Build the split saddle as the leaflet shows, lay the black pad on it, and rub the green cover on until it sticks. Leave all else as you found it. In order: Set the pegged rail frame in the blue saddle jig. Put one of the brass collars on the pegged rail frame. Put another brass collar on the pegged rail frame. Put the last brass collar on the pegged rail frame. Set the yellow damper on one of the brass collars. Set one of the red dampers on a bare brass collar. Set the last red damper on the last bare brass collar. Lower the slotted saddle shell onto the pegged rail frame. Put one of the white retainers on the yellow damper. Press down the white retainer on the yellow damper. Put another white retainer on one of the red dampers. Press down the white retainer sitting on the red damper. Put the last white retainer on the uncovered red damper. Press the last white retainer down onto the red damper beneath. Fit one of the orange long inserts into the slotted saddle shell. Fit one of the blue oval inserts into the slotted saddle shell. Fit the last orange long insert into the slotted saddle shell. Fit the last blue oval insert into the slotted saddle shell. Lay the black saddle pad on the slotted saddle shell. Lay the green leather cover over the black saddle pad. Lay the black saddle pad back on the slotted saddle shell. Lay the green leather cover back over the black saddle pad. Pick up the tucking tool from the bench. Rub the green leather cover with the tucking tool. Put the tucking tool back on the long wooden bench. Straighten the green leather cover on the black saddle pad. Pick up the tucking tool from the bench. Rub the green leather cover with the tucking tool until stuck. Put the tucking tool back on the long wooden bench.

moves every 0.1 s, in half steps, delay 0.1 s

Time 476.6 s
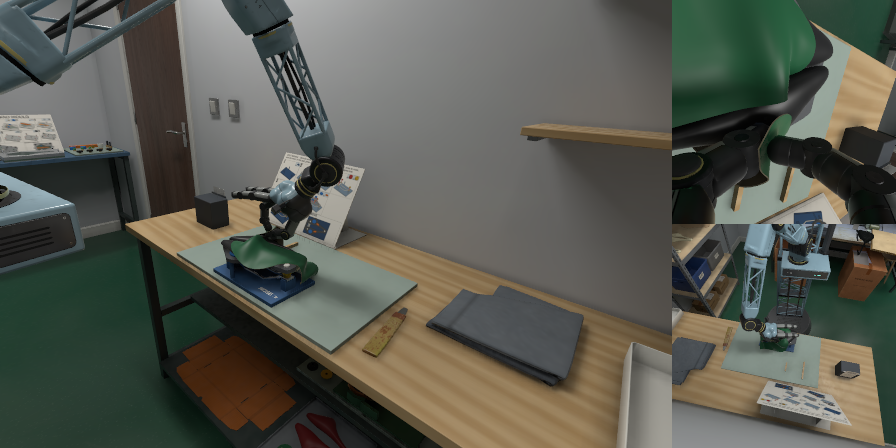C521 R457593479439573531435431533000t500481678i530624657m500497663r470625657e447445424

R503504499502500504500
hold
hold
hold
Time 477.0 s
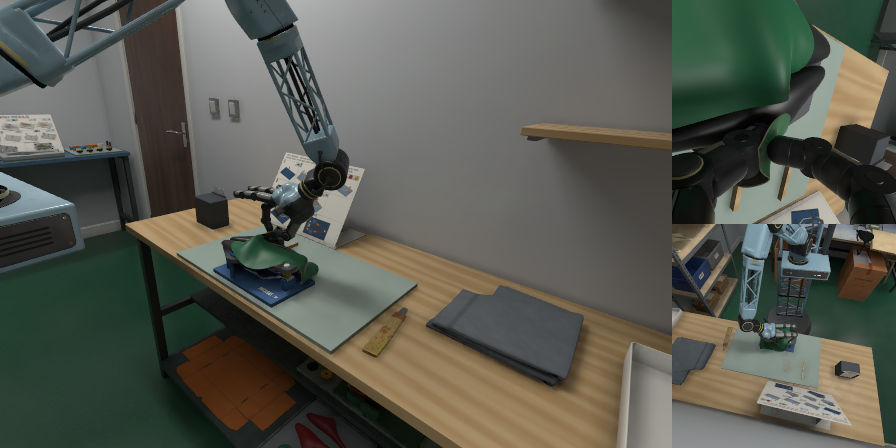C521 R457593479438571532436430533000t500481678i530624657m500497663r470625657e448446424

hold
hold
hold
R497494501499500497500
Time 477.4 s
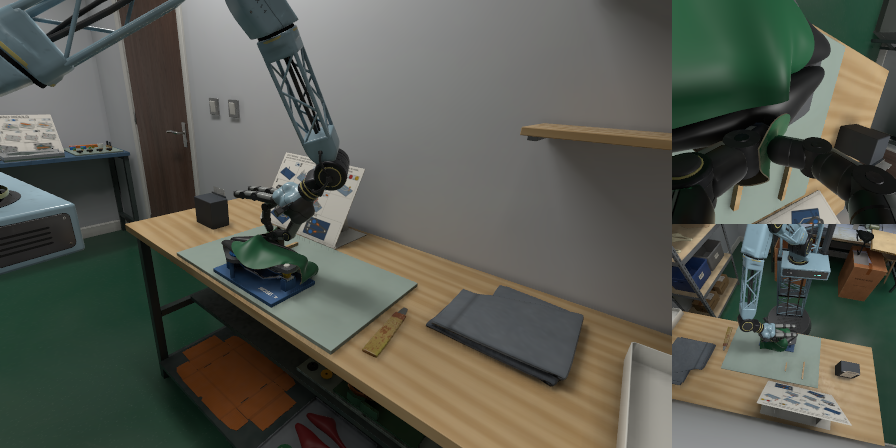C521 R457593479438571532436430533000t500481678i530624657m500497663r470625657e448446424

R494484501497500493500
R492480502494500487500
R493478503492500483500
R493478503491500480500
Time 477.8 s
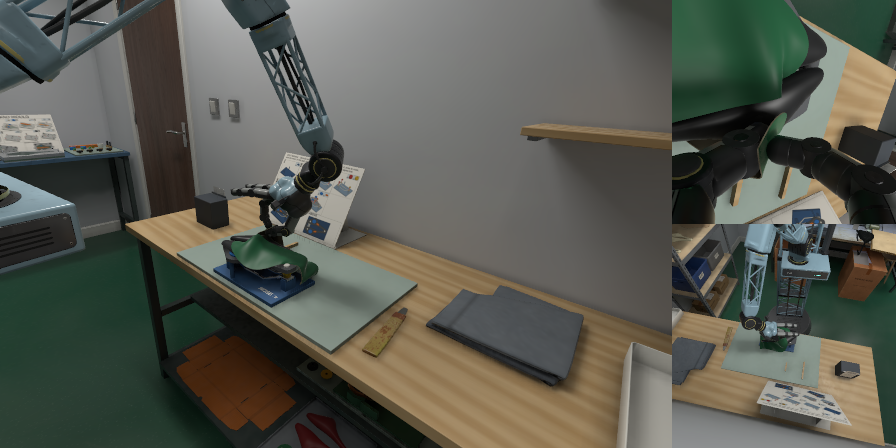C521 R456590479444578529431437535000t500480678i530624657m500497663r470625657e441439425

R495478504490500479500
R493486503492500486500
hold
hold
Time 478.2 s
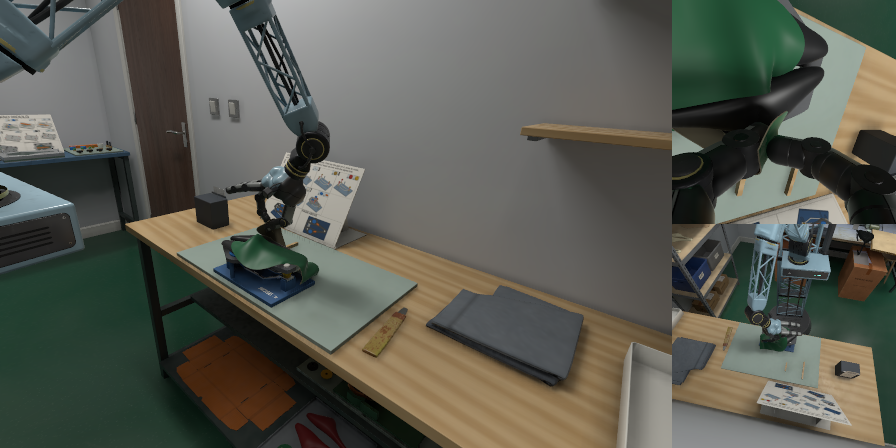C521 R455587479452584525425446538000t500480678i530624657m500497663r470625657e434433426

R503500499
hold
hold
hold
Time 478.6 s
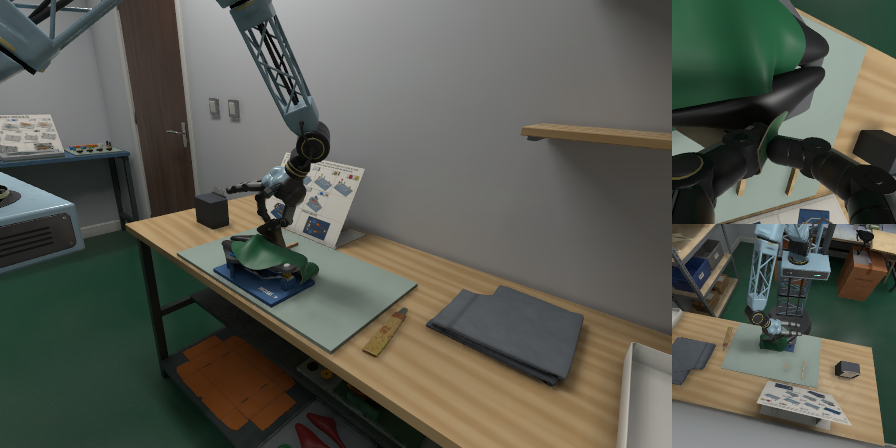C521 R455587479452584525425446538000t500480678i530624657m500497663r470625657e434433426

hold
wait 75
R496496507498510496500
R491492514496520495500
R489490517496526495500
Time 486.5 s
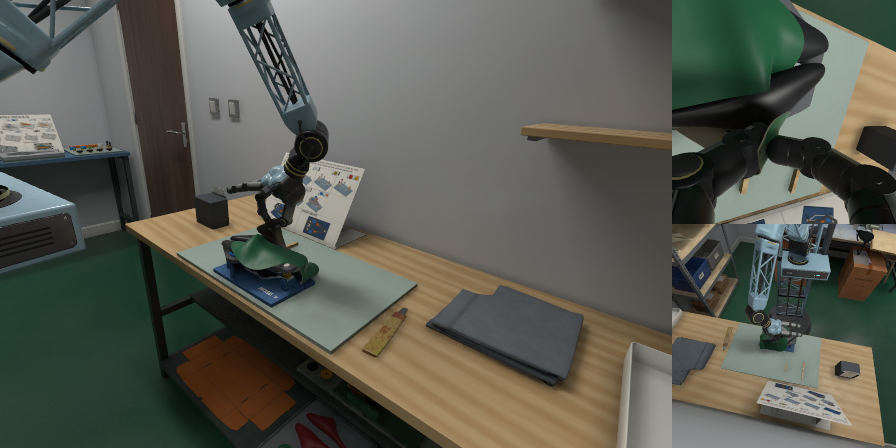C521 R455586481455585527427448545000t500480678i530624657m500497663r470625657e431431426

R491492518495528492500e467476503
R491494518495528492500e464476505
R487492518495528492500
R488492519494530494500
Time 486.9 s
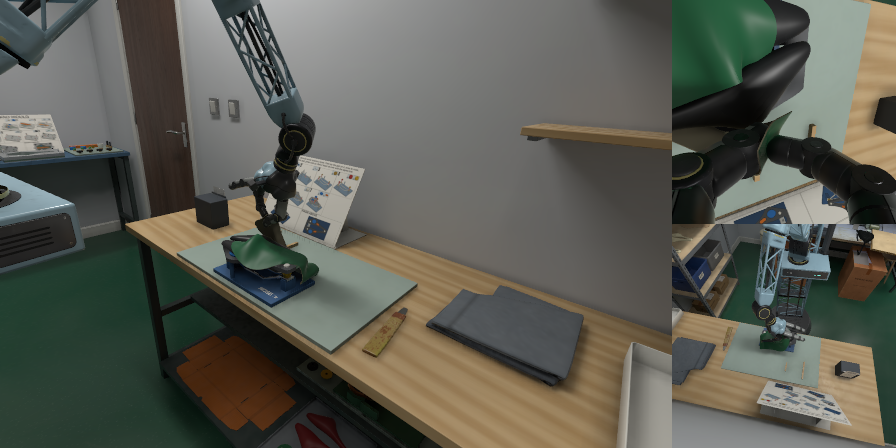C521 R453585485466588532436453561000t500480678i530624657m500497663r470625657e425427426

R487494518493532493500
R485496519493532493500
R483496520493532493500
R485496519492534495500
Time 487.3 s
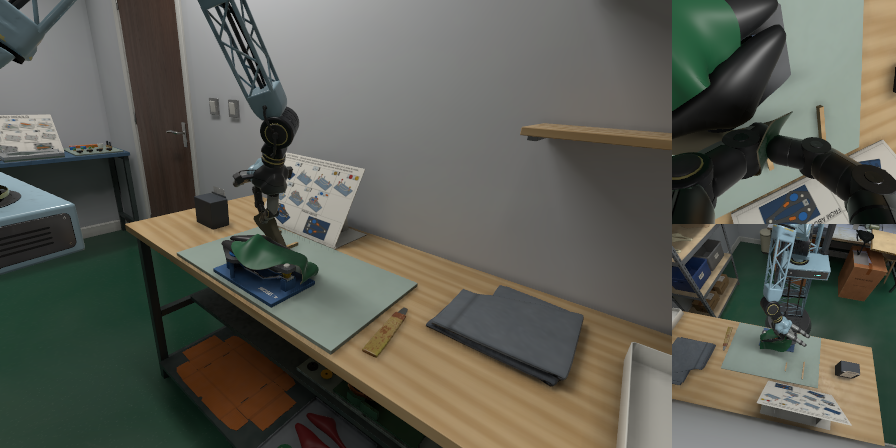C521 R450584489478591534451459577000t500480678i530624657m500497663r470625657e417422428

R484496518492534495500
R482498517492532495500
R481498514492532495500
R481500514490532496500
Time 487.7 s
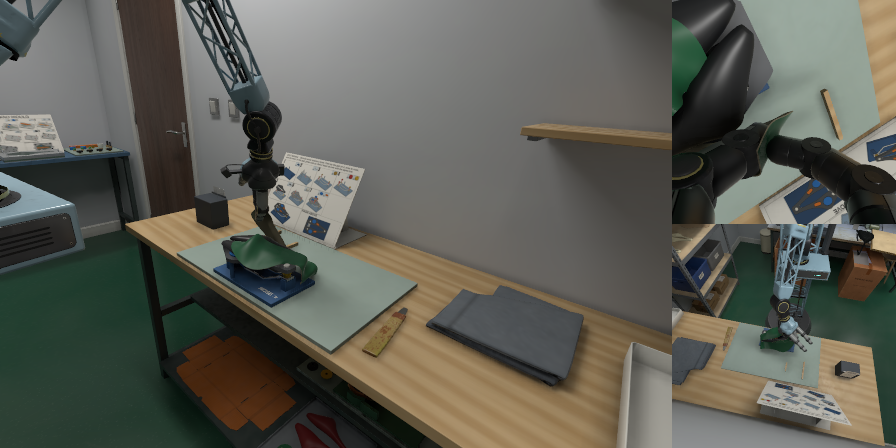C521 R447583493489594533471466589000t500480678i530624657m500497663r470625657e408420431

R478502512488534497500e439496537
R479502510488534497500e435498539
R476502508489532498500e438500534
R479504503489530498500e442502532
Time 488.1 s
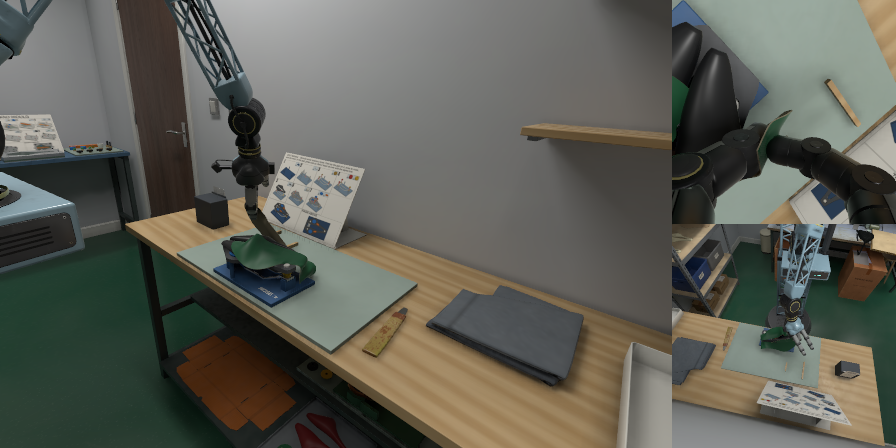C521 R442584495498596527495473596000t500480678i530624657m500497663r470625657e395419438

R478506500491528499500e443504530
R473508497491528499500e445506527
R471510493493530500500e449506524
R473512487496526500500
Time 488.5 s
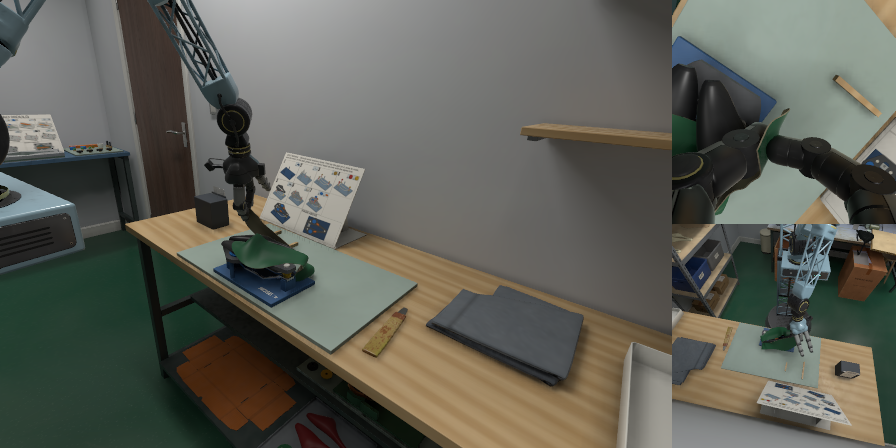C521 R437585494503598521516479596000t500480678i530624657m500497663r470625657e384420444

R475512484498520499500
R486508489498510499500
hold
R500500500
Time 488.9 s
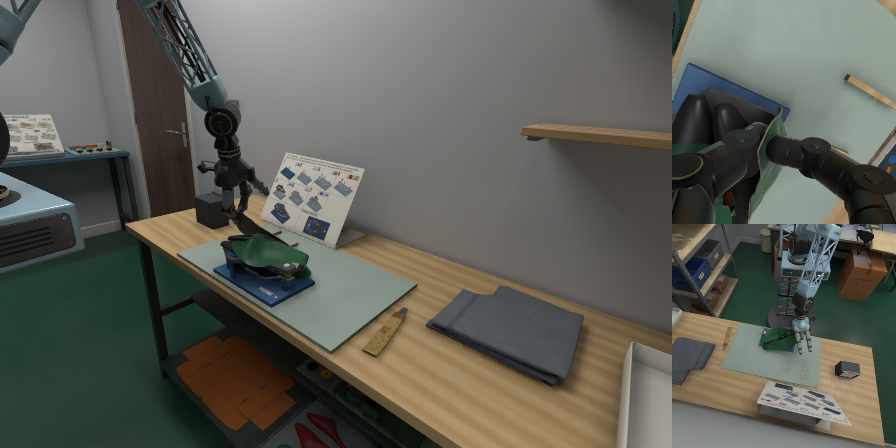C521 R434587492505598519525480595000t500480678i530624657m500497663r470625657e381420445

hold
hold
hold
hold
hold
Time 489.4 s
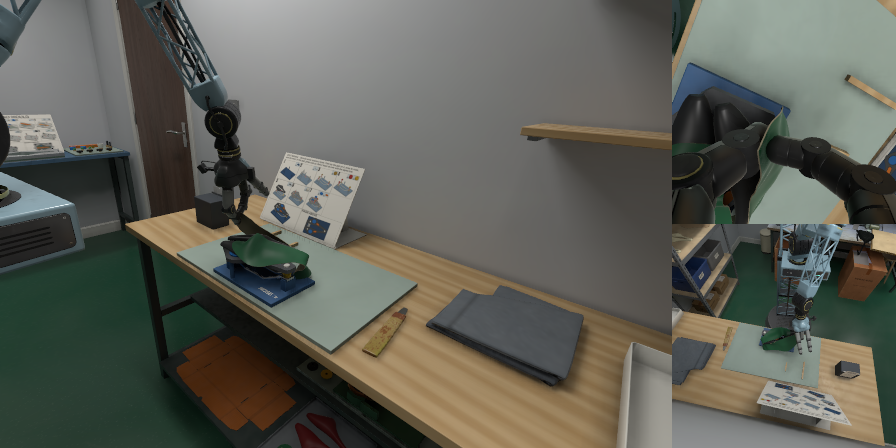C521 R434587492505598519525480595000t500480678i530624657m500497663r470625657e381420445

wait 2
R510494504499506502500
R521488508497510501500
R527484513497510501500
R529484511496510502500
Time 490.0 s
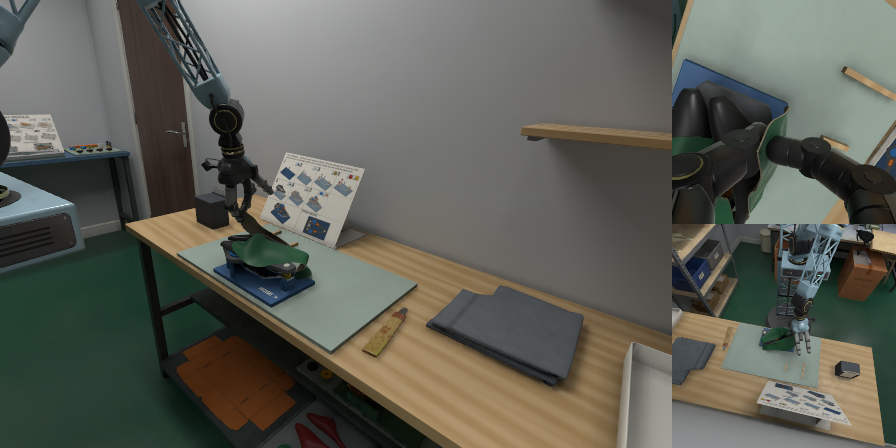C521 R437585494506598518530481593000t500480678i530624657m500497663r470625657e379421447

R533482511494512501500
R536482514496514500500
R541480514496516500500
R546478513494518501500
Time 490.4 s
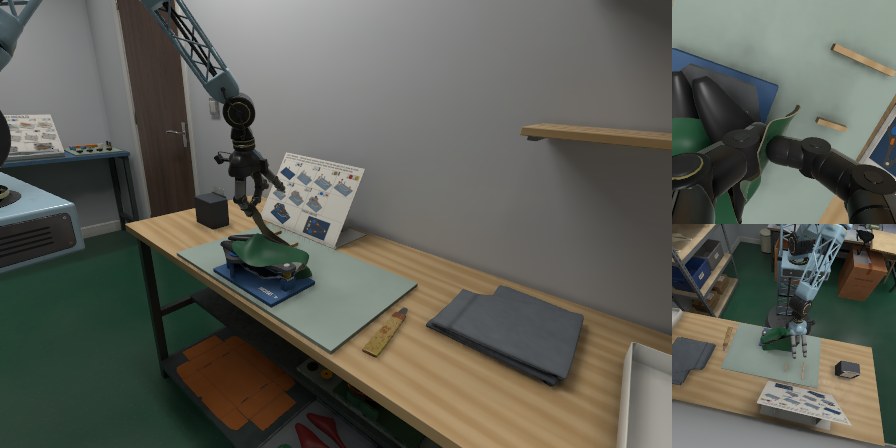C521 R445581496506599514540485590000t500480678i530624657m500497663r470625657e376424451

R554476513496522502500
R559474511496524502500e500524526
R567472507495526504500e503528528
R572472503493528503500
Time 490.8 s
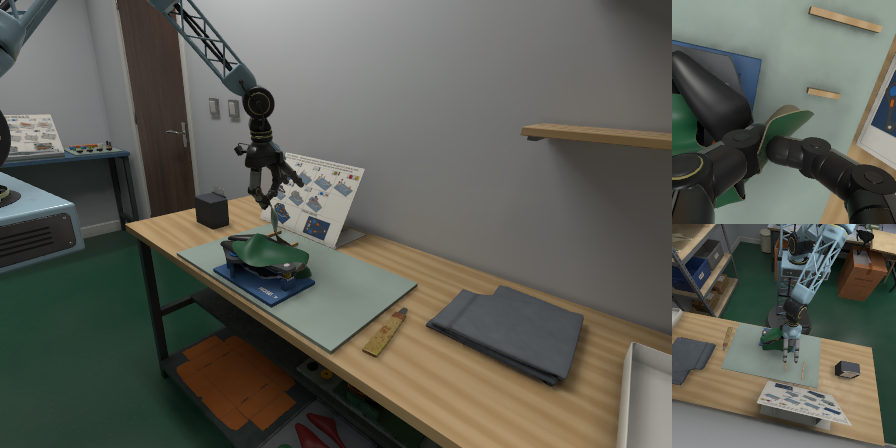C521 R458575499506599510556489582000t500480679i530624657m500497663r470625657e376429456

R578472497494530501500
R581470492496532502500
R582468486495534504500
R582468479494536506500e538530519
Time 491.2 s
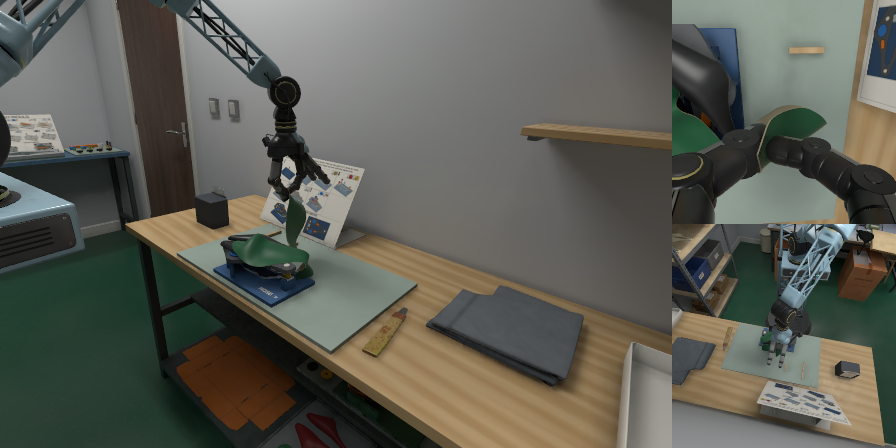C521 R475568497505600504574494567000t500480679i530624657m500497663r470625657e381435461

R578468471496536507500e540528516
R572468465497534505500
R567468455497534505500
R561468449497532505500
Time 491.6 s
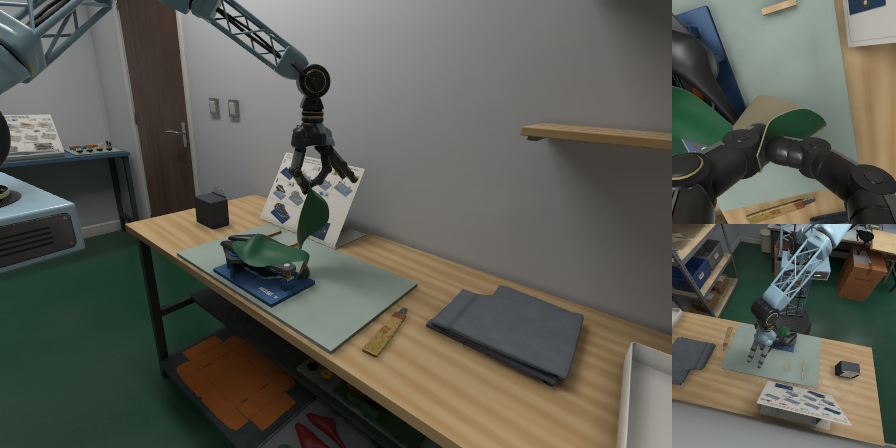C521 R490562489501600500589499545000t500480679i530624657m500497663r470625657e390439462

R553470443498530503500e534504491
R547470440499528502500e526500488
R536470440500524500500e520492487
R528470442500522500500e512486484
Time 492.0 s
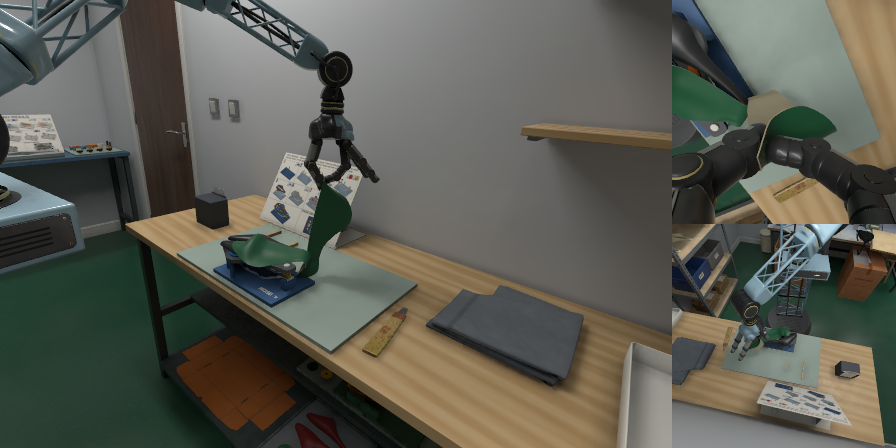C521 R500555476499600500597501526000t500480679i530624657m500497663r470625657e397439460

R518470450500518500500e505484484
R510470459500514500500e500486486
R501470468498512499500
R496472473498510499500
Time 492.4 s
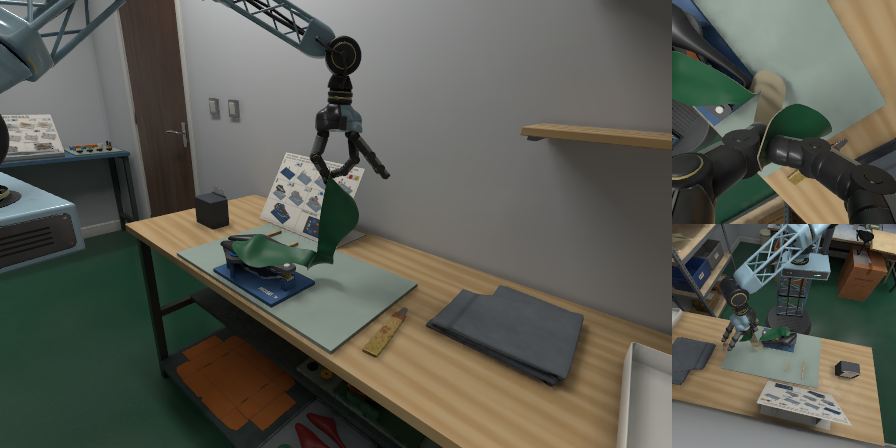C521 R503549467499600500599501514000t500480679i530624657m500497663r470625657e397435456

R492474479500508500500
R490474482500506500500
R491474485500506500500
R490478486499506502500
